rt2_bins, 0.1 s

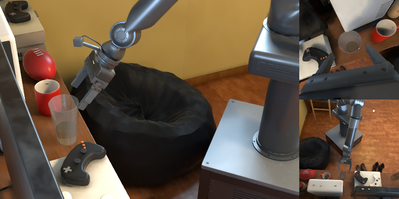R 549 577 169, 49 37 -79, 60 -80 0, 100. Camera -28 1567 995, 28 -75 -60, -93 -36 2

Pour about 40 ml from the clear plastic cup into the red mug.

0 134 132 118 128 128 128 23
